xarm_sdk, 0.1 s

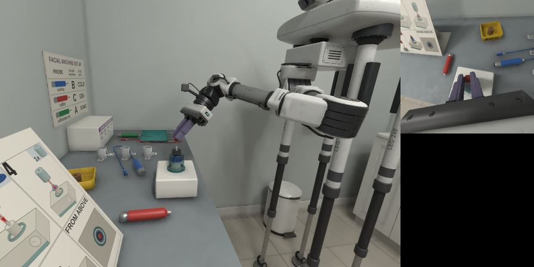R 722 100 188, 64 23 -73, 34 -94 1, 15. Base. Camera 791 715 367, -22 -94 -26, -98 21 5
arm.set_servo_cartesian([722.0, 99.6, 187.7, 179.6, -43.2, 20.3])
arm.set_gripper_position(113)
base.move(0.0, 0.0, 0.0)

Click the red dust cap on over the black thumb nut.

arm.set_servo_cartesian([722.1, 101.0, 175.7, 179.7, -43.1, 20.3])
arm.set_gripper_position(0)
base.move(0.0, 0.1, 0.0)
